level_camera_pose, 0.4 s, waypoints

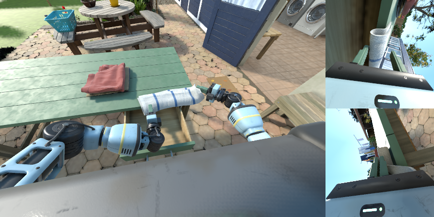R 229 498 513, -77 14 62, 11 99 -8, 3. L -69 529 352, -17 27 95, -5 -96 26, 62. Base. Head -10 55. Camera 1339, 0 82 57, 100 0 0
R557625378423514562511599492003 L483632338483527595495404526062 B500500500 E500500

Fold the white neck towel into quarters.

R557625378423514562511599492001 L484631330483527595495404527066 B501500500 E501500
